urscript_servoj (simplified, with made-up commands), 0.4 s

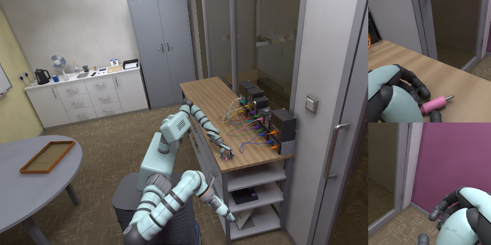R joints 150 122 -95 131 -140 112 -109, 471 -402 243, 46 24 -85, 47 -88 1, 12, tips 14 22 91, 14 57 92, 6 36 62. L joints 92 108 -95 137 -118 16 -112, 457 225 0, -7 -58 -81, -99 12 0, 13, tips 14 -22 90, 14 -58 92, 6 -37 62. Torso joints 97. Base. Camera 471 -1007 1013, -18 85 -49, 98 13 -13
right: servoj([2.6153, 2.1254, -1.6612, 2.2892, -2.4407, 1.9482, -1.9090])
right: rq_move(216)
right: set_thumb([0.014, 0.022, 0.091])
right: set_index([0.014, 0.057, 0.092])
right: set_middle([0.006, 0.036, 0.062])
left: servoj([1.6061, 1.8822, -1.6574, 2.3880, -2.0568, 0.2760, -1.9618])
left: rq_move(214)
left: set_thumb([0.014, -0.022, 0.090])
left: set_index([0.014, -0.058, 0.092])
left: set_middle([0.006, -0.037, 0.062])
set_torso([0.097])
set_base([0.000, 0.000, 0.0000])

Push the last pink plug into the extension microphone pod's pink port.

right: rq_move(215)
right: set_index([0.014, 0.057, 0.091])
right: set_middle([0.006, 0.036, 0.061])
left: servoj([1.6024, 1.8796, -1.6570, 2.3870, -2.0705, 0.2754, -1.9497])
left: rq_move(222)
left: set_thumb([0.014, -0.024, 0.090])
left: set_index([0.015, -0.055, 0.091])
set_base([0.000, 0.000, -0.0004])
